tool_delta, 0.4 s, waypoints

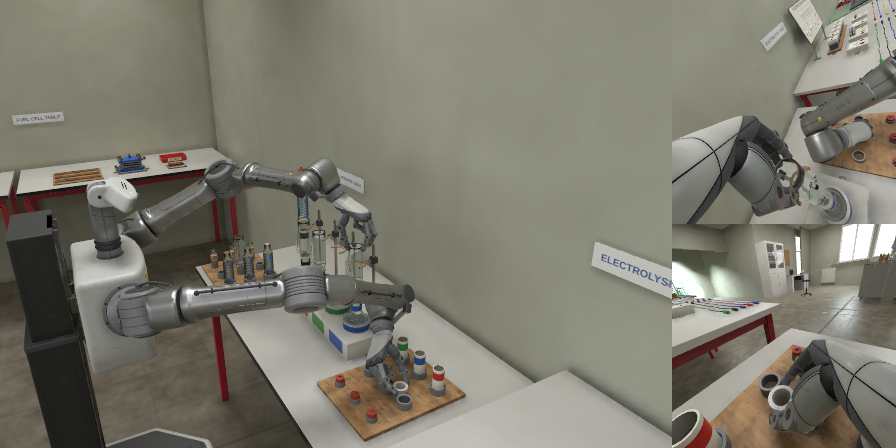R 149 880 1137, 48 77 -43, -66 0 -75, 22, tips 14 24 134, 16 77 136, 7 47 80, -11 44 71. L 45 587 1404, -1 100 -1, -96 -1 29, 36, tips 14 -23 134, 26 -75 135, 7 -75 135, -11 -47 60. Base. Camera 924, -1 35 94, 100 2 0

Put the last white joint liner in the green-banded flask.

R500500500500500500484t501517496i503479494m500500495r500500495 L499500529500500500485t501472492i498514496m500514495r500500500 B500500500
